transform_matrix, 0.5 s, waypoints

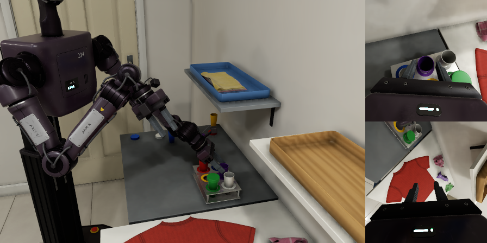R 539 -75 367, 59 2 -81, 81 3 59, 40. L 654 191 97, 68 17 -72, 24 -97 0, 52. Base. Camera 917 -860 797, -35 84 -42, 92 38 -1
right matrix: -0.034 0.806 0.591 0.539 0.999 0.028 0.020 -0.075 0.000 0.591 -0.807 0.367; gripper: 0.040
left matrix: 0.695 0.236 0.679 0.654 0.169 -0.972 0.166 0.191 0.699 0.000 -0.716 0.097; gripper: 0.052
base: 0.000 0.000 0.000

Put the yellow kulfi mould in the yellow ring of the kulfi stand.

right matrix: -0.034 0.806 0.591 0.539 0.999 0.027 0.021 -0.075 0.001 0.591 -0.807 0.367
left matrix: 0.695 0.236 0.679 0.637 0.168 -0.972 0.166 0.187 0.699 -0.002 -0.715 0.120
